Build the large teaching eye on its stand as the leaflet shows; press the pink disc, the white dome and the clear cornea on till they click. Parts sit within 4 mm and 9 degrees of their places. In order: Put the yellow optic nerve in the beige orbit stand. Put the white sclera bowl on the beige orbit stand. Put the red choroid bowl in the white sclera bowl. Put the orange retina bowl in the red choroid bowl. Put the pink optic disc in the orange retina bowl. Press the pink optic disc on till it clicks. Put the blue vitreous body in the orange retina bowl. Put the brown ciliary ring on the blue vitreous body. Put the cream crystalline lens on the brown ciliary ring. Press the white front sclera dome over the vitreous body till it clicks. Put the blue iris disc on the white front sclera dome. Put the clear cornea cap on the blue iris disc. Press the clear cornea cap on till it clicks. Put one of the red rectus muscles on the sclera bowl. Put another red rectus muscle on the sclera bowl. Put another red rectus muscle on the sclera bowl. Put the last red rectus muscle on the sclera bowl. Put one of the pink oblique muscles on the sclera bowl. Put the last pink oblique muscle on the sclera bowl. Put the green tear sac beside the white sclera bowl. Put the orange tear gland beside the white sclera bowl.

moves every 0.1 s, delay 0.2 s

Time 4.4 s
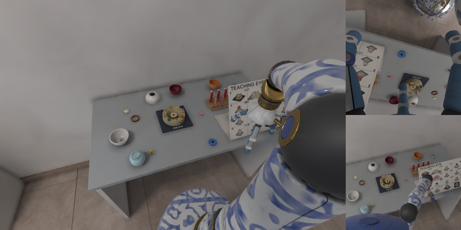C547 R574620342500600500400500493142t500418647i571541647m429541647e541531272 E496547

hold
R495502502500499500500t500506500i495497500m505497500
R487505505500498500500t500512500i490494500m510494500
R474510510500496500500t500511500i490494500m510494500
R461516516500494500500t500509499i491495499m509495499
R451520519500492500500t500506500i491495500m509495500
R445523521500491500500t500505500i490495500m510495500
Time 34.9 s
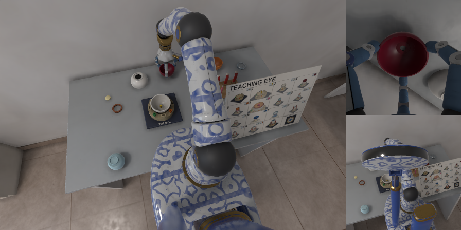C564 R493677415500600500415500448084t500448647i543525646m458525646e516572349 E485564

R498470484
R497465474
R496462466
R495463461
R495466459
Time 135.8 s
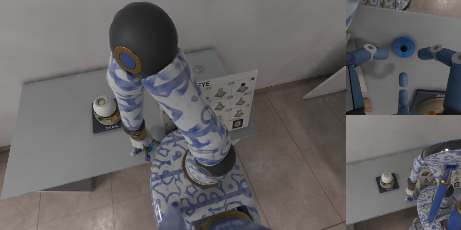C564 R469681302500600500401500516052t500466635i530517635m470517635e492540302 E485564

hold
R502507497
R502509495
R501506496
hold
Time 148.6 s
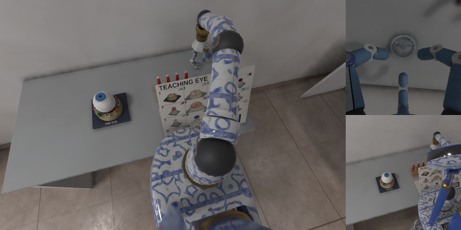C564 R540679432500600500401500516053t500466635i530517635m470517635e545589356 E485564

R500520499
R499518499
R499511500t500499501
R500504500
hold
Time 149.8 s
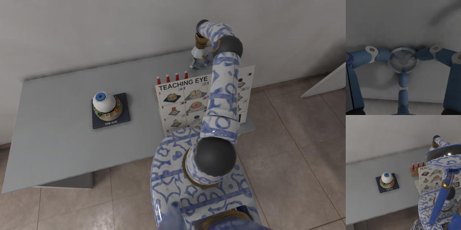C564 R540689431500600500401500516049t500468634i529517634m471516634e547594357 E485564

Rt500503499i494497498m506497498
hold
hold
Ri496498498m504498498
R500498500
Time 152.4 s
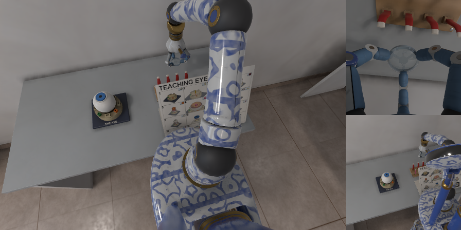C564 R503656407500600501401500516047t500468635i527515634m473516633e534557341 E485564

R446491465e479490489
R446493465500500501500e479493490
R446494465
R446495465
R446496465
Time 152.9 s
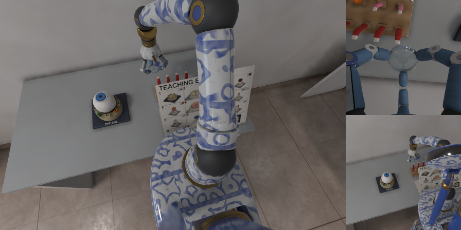C564 R475650389500600501401500516047t500468635i527515634m473516633e522550334 E485564

R446496465
R446496465i495496498m504494498
R446496465
R446496465
R448497467
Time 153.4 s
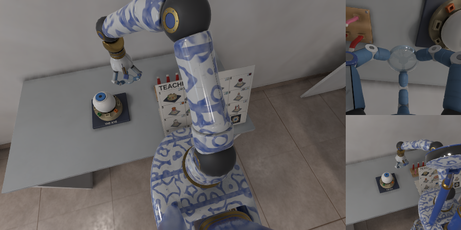C564 R446648371500600500401500516047t500468635i527515634m473515633e507549329 E485564

R451499469
R461504475i494496497m506498498
R475510483
R488510492
R496506497
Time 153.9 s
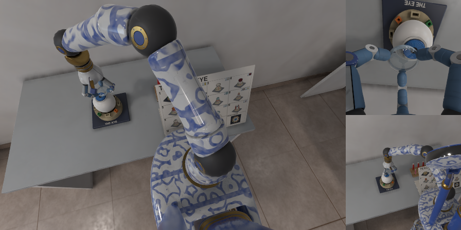C564 R421647355500600500401500516047t500468634i528515634m472513634e491554326 E485564

R499501499
hold
hold
R500503502501500501500
R500506504501500502500
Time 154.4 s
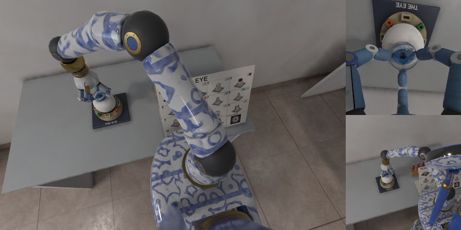C564 R418650352500600500401500516047t500469634i528515634m473514634e488556325 E485564

R501508503
R501507502500500501500i493495497m506498498
R500506500
R500504500
hold
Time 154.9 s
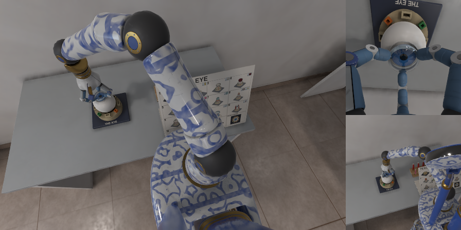C564 R418653353498600501401498516047t500469634i528515634m473514634e488557326 E485564

hold
R500500500
hold
Rt500504498i494497497m505499498
Rt500501499i498499499m502500499
Rt500499501i500500501m499500500
Ri501501502m498501500
Rt500497503i502501503
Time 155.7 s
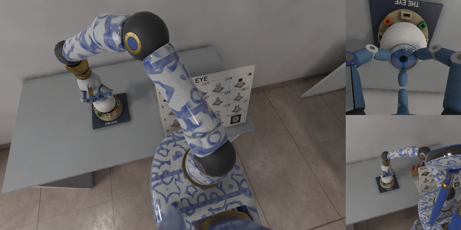C564 R417654353498600501401497516047t500469634i529515634m473514634e488557326 E485564

Rt500498503i503502504m497502501
Rt500495506i505503507m494504506
Ri504503505m493504508
Ri502502502m496504506
hold
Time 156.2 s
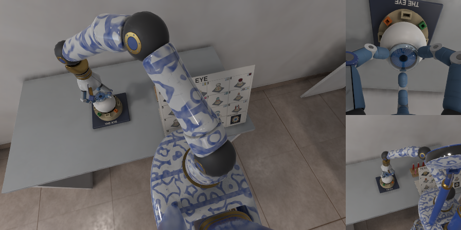C564 R417654353498600501401497516055t500465638i532517639m470516635e488557326 E485564

Rt500499500
hold
hold
Rt500499500
hold
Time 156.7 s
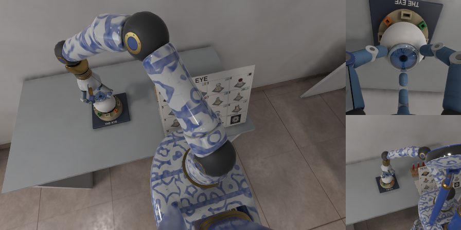C564 R417654353498600501401497516062t500462641i534519641m465520641e488557326 E485564

R500497500
R500493500
R500486500
R501480500
R501478500
R500481500
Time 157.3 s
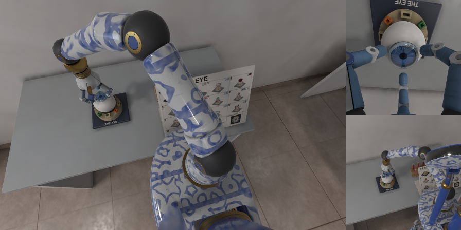C564 R417651353498600501401497516063t500461641i534519641m465520641e489556326 E485564

R500488500
R500495500
hold
hold
hold
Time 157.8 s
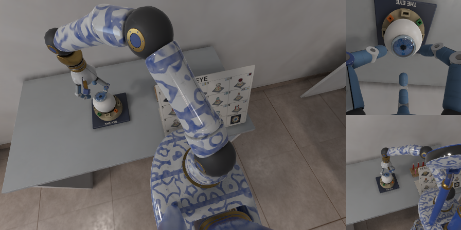C564 R417643353497600501401497516063t500461641i534519641m465520641e490554324 E485564

hold
Rt500504496i495498493m505497493
R500502499t500511491i490495491m510494491
R500507499t500511492i490495492m510494492
R500513500500500499500i491495496m510494496
R500517500499500498500m505497499e495510507
R499519499t500502500i496497500m504497500e495511508
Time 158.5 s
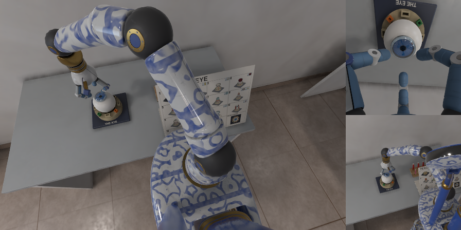C564 R417645353498600501401497516044t500470634i526515634m474515633e490554324 E485564

R500516499500500499500t500503500i497498500m503498500
R500513500i500500501m501500500
R500510500t500503497i492496496m508496496
R500513500t500508495i486492492m514492492
R500516500t500513492i479488486m521488486
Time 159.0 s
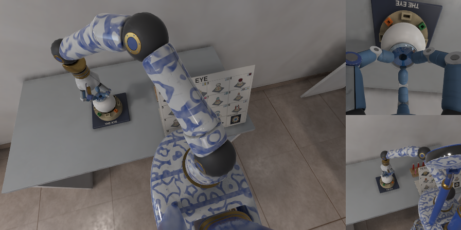C564 R417653353500600500401500516032t500475633i520511632m480511632e487558327 E485564

R501517500t500516492i477487484m523487484
R500516501t500513494i483491489m517491489
Rt500506501i495499501m507497500
R498507500t500500506i499504506m502501505
R499502500t500497507i503506508m498503507
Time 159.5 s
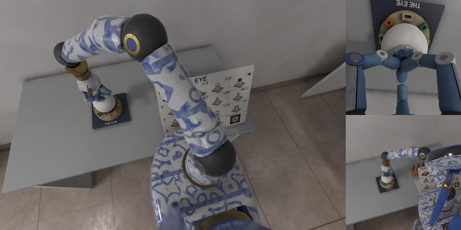C564 R417655353499600501401499516004t500485623i507500620m492502621e486559327 E485564

R498497500t500496506i505507508m496505507
R499492500i507507507m494505506
R499484500t500496504i507505505m494505505
R500478500t500497503i507504504m493504504
R500479499t500496502i507504503m493504503
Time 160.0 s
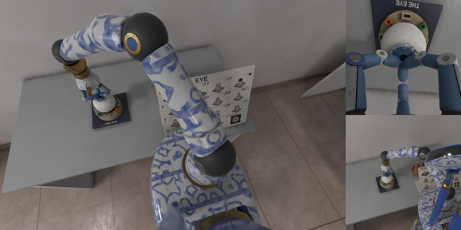C564 R417653353500600500401500516011t500483629i510506628m490506628e488558326 E485564

R500485500t500497502
Ri503502501m497502501
hold
hold
R500500500t500499501i501501501m499501501
